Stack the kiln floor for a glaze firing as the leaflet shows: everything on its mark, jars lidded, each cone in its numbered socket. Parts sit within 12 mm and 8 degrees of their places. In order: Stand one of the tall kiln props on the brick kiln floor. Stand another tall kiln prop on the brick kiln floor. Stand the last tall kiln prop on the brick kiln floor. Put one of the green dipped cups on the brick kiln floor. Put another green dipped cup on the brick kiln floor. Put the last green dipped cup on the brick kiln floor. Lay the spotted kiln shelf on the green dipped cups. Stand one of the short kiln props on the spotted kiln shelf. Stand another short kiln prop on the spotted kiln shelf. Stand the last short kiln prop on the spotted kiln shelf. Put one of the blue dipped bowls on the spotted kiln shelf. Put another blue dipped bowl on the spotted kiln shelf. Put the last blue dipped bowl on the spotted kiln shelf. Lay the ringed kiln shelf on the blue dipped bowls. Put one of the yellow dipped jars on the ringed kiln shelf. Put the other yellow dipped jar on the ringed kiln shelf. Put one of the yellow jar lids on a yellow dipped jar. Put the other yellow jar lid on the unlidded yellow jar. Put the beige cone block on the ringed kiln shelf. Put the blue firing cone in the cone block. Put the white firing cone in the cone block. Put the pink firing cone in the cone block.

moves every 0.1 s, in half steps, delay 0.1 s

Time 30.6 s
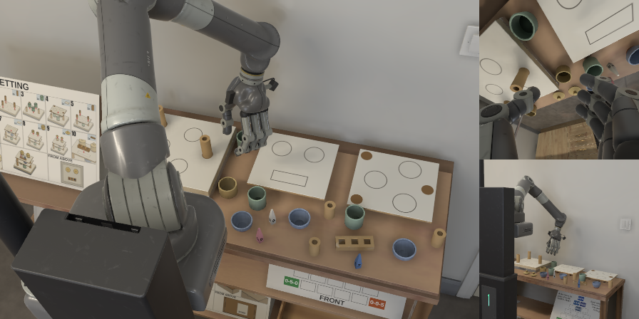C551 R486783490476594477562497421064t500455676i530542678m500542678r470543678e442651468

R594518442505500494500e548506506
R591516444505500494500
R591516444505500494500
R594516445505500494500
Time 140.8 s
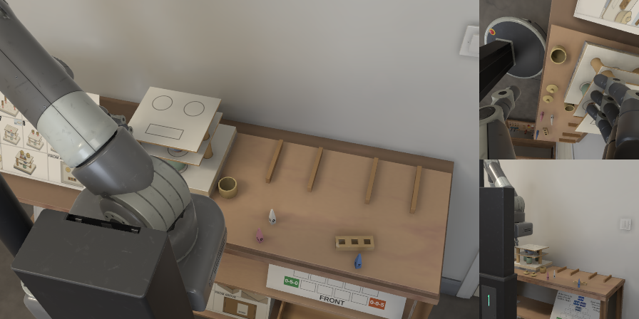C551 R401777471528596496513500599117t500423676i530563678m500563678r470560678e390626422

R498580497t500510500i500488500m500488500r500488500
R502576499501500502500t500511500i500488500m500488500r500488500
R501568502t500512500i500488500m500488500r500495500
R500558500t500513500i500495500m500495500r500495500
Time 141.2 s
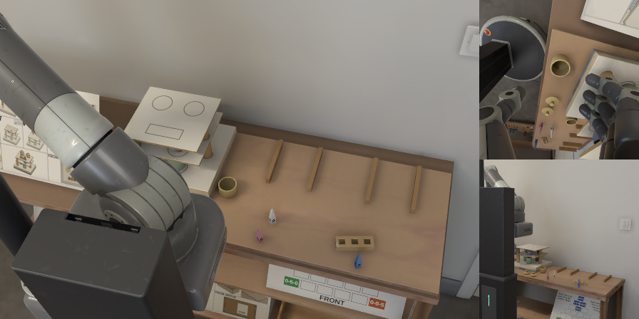C551 R401794471528596496512500599091t500435676i530549678m500549678r470547678e384639430

R500546500t500512500i500495500m500495500r500496500
R500536500t500512500i500497500m500497500
R502518499t500511500r500498500
R500504500t500501500r500498500
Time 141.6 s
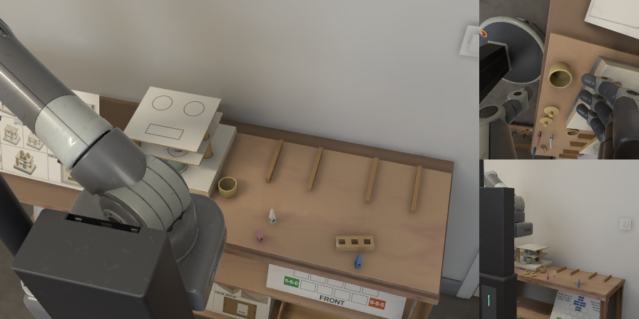C551 R401802471528596496512500599073t500448676i530544678m500545678r470544678e382645433

Rt500509499i500494499m500493499r500494499
Rt500505500i500499500m500499500r500499500
R502504499t500510499i500496500m500496500r500496500
R504520499t500501500i500501500m500502500r500502500
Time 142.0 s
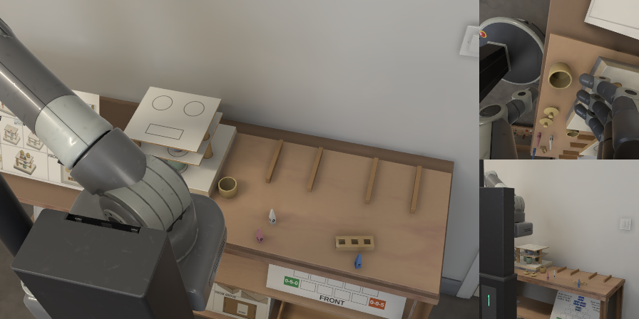C551 R401802471527596497512500599064t500454676i530542678m500541678r470541678e382645433

R506538501i500502500m500502500r500503500
R504548502t500498500r500503500
R500550500
R500540500
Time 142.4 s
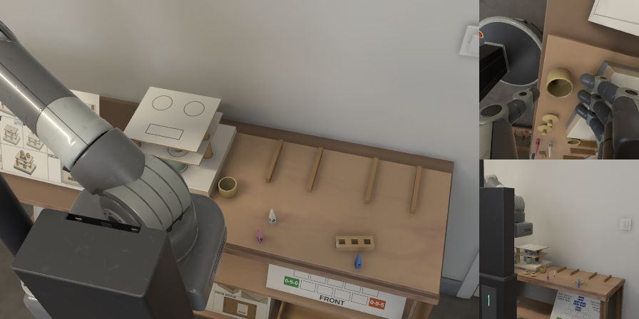C551 R401812471528596496512500599065t500454676i530543678m500543678r470543678e380654437

R502526499
R500512500
hold
hold
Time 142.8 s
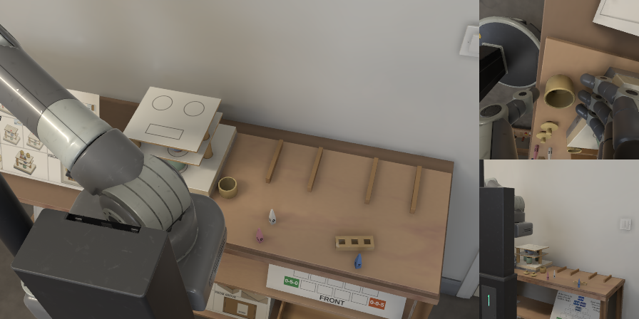C551 R401816471528596497512500599065t500454676i530543678m500543678r470543678e380657438

Rt500504500i500496500m500496500r500496500
Rt500512500i500488500m500488500r500488500
Rm500488500r500488500
Rt500501500i500499500m500499500r500499500
Rt500503500i500499500m500499500r500499500
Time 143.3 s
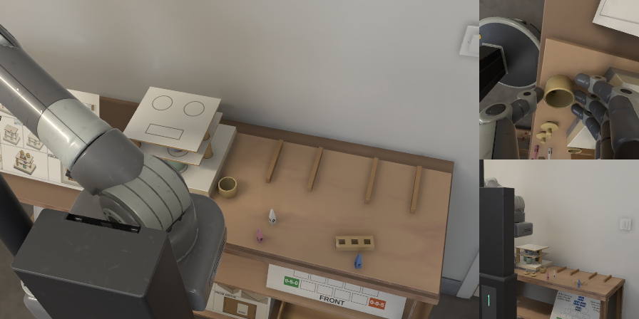C551 R401816471527596497512500599047t500463676i530534678m500534678r470533678e380657438

Rt500508498i500496499m500496499r500497499
R500496500t500514497i500492499m500492499r500492499
R500480500
R500460500t500510498i500495499m500491498r500495499
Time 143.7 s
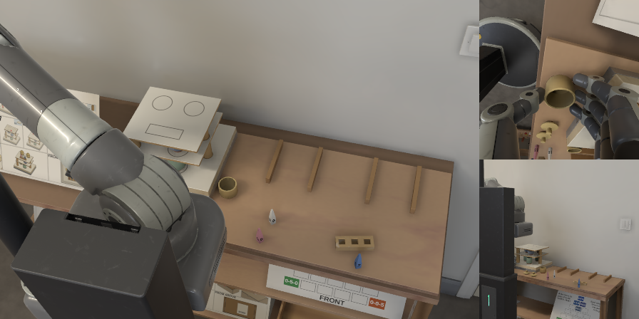C551 R401814471527596497512500599044t500468675i530529677m500535679r470529677e380655438

R502438499i500496499m500488497r500496499
R503422500m500487497
R501406502i500498500e516428459
R502398499r500499500
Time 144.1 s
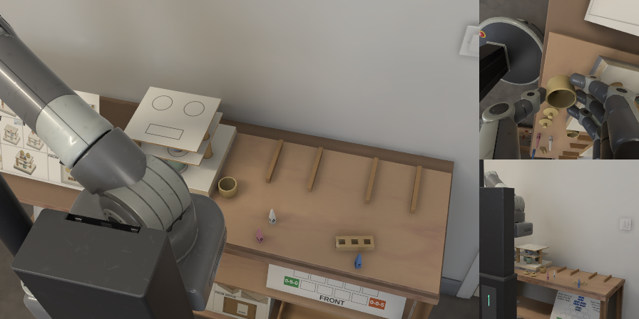C551 R401797471527596497512500599043t500469675i530525676m500535679r470525676e384641431

R515398491499506498500t500506499m500489498
R531404488499514498500i500501500m500490498
R544416514499524498500t500505499r500501500
R552430543499532498500t500504500i500502501r500502501
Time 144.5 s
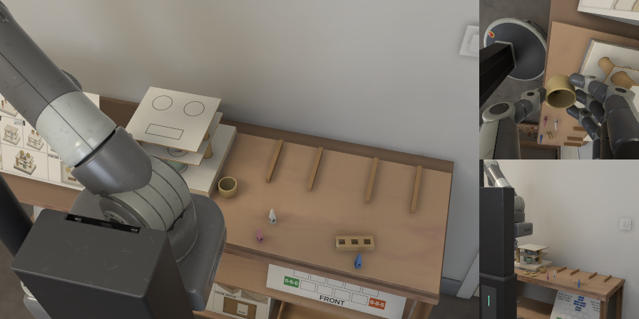C551 R407776471526596495522499598044t500468675i530526677m500535679r470525676e392625423

R552446566499536498500m500491499
R550458577499538498500
R546464586499538498500t500504499i500501500
R544468592499536498500t500503499i500501500m500493498r500501500
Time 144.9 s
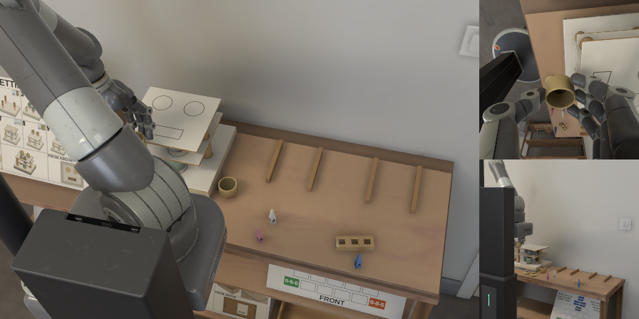C551 R418765487524596487549500587044t500467676i530527678m500535679r470527677e399625431

R541474598500534500500t500502499i500502500r500502500
R537478600500534500500t500501499m500494498
R533484601500532500500m500494499
R525492600501528502500t500506499i500499500m500493499r500499500e516560563
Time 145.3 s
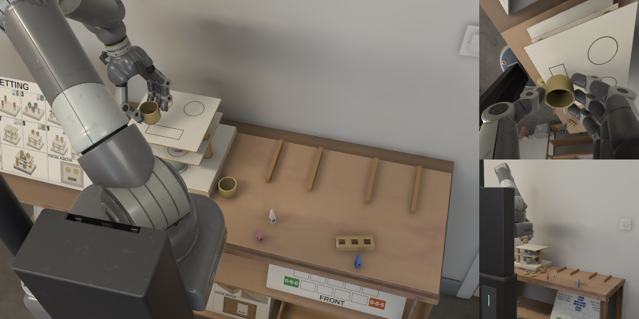C551 R426760509520596480570500572045t500465676i530529678m500534678r470528677e405634445

R514504590501522502500t500509498i500497500m500491499r500497500e514562557
R508514575502516499500t500512497i500496499m500490498r500496499
R501520553502508499500
R497520532503504500500t500508499m500490498r500499500
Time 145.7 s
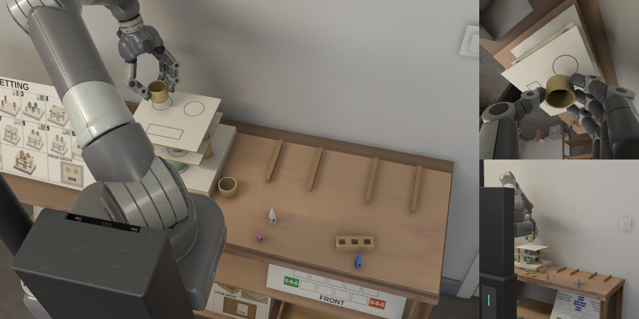C551 R427763526518596477578500562043t500468675i530526677m500535679r470525677e407647456

R497512515t500505499i500501500m500491498r500501500
Rt500503500i500502501m500491498r500502501
Rt500502500m500492499r500502501
Rt500502500i500502501r500502501
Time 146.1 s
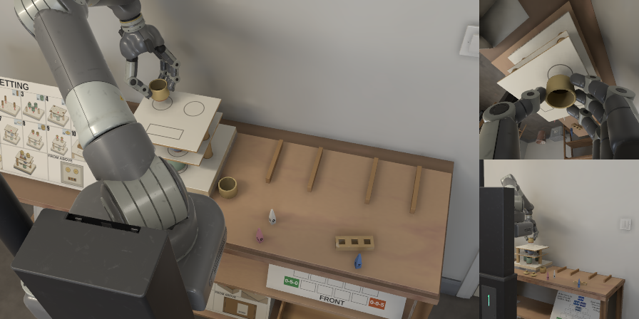C551 R427764528517596478579500561044t500467676i530527677m500535679r470526677e408649457

R500500500t500501499i500502500m500493498r500502500
R502510499500500497500i500502500m500494498r500502500
R500522497502500493500t500502499
R499526498t500504499m500494499
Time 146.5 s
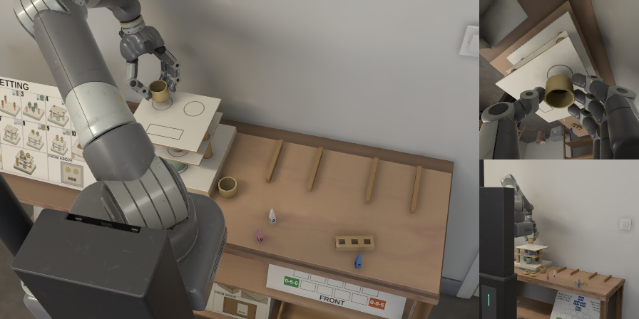C551 R427767527519596479579498561045t500465676i530529678m500533678r470528678e406651457

R499522498t500507499i500498500m500493499r500498500
R502516499t500511497i500497499m500491498r500497499
R502512499t500509498m500493498
R498506501t500502499i500501500m500497499r500501500
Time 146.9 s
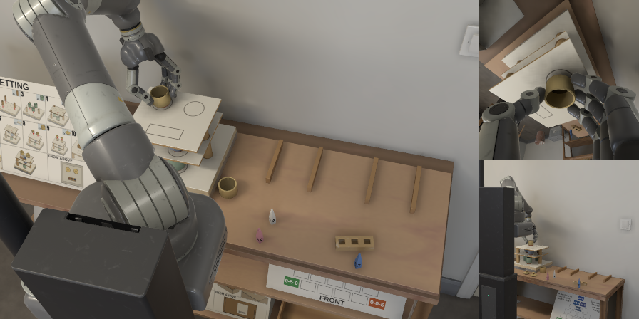C551 R427771527520596479579497561044t500467676i530527677m500534679r470526677e406653458

R498502501t500497501i500503501m500499500r500503501
Rt500495501i500505501m500501500r500505501
Rt500494500i500505500m500502499r500505500
Rt500494500i500506500m500504500r500506500
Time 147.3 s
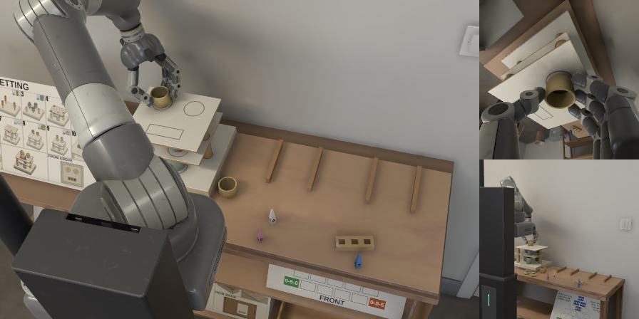C551 R427771527520596479579497561049t500464676i530531678m500536679r470530678e406653458

Rt500492500i500511500m500508500r500511500
Rt500494500m500505500
hold
hold
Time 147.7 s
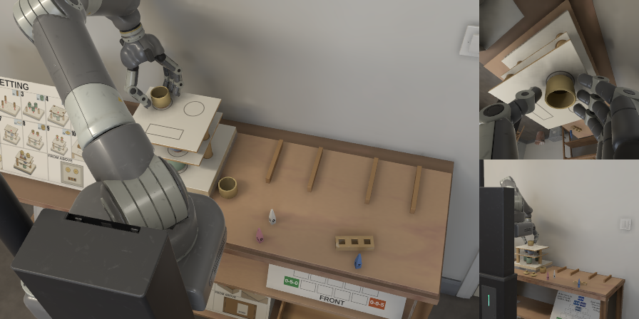C551 R427771527520596479579497561061t500457676i530540678m500542678r470540678e406653458

R500496500t500497500i500503501m500502500r500503501
R502480499
R502462499i500502500r500502500
R506444495500506500500
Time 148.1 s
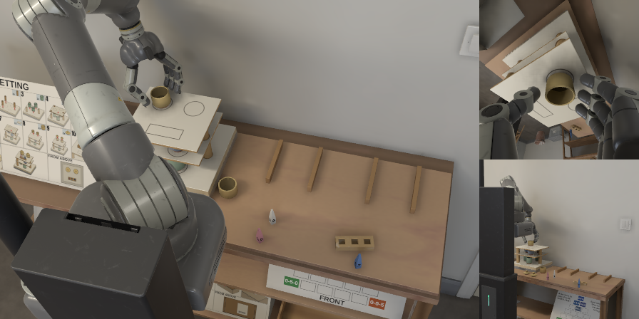C551 R427767527520596480579497561065t500455676i530543679m500543678r470543679e406650457

R510436490499514498500
R516448482497524500500
R522470476497532500500
R528486473497536500500
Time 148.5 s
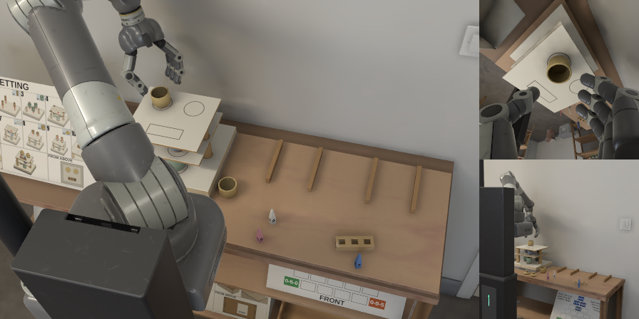C551 R430756524516596476588497547066t500454676i530543678m500543678r470543678e408643454

R528494473496536501500
R528498473496536501500
R528502473497536500500
R528504473497536500500
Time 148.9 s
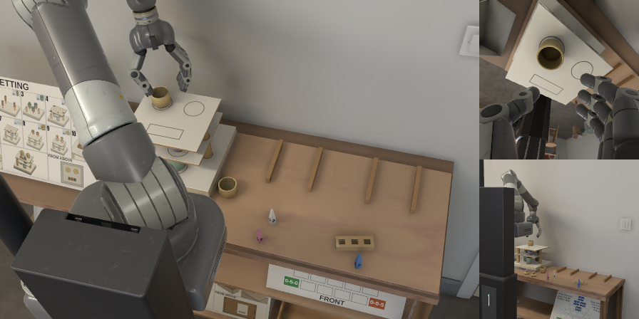C551 R436756518509595470598497520066t500454676i530543678m500543678r470543678e411641454

R526506475497536500500
R528510473497536500500
R526512472498536501500e508500504
R526510472498536501500e508500504
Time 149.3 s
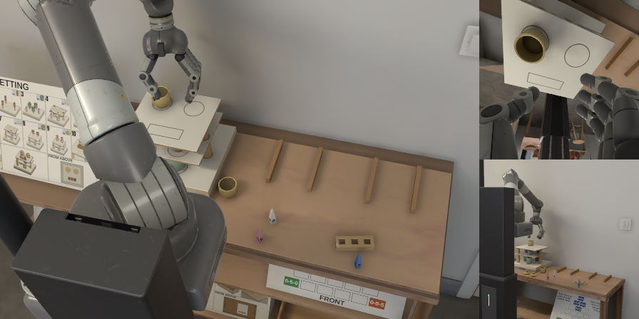C551 R442758512500595468600498492066t500454676i530543678m500543678r470543678e413641455

R528510474498534501500e511500504
R528512473498534501500
R528512473497536502500
R526510472497536502500
